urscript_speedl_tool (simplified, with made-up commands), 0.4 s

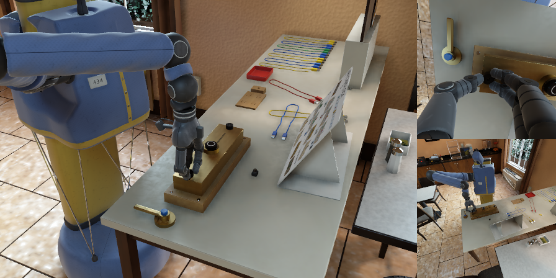R -68 707 983, 1 100 3, 34 -3 94, 12, tips 0 -17 176, 15 17 178, -15 17 177. Base. Camera 816, -1 52 85, 100 1 0

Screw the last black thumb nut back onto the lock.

speedl(in_tool([0.006, 0.002, -0.001, 0.00, -0.07, 1.69]), a=5)
rq_move(254)
set_thumb([0.000, 0.000, 0.000])
set_index([0.000, 0.000, 0.000])
set_middle([0.000, 0.000, 0.000])
set_base([0.000, 0.000, 0.000])
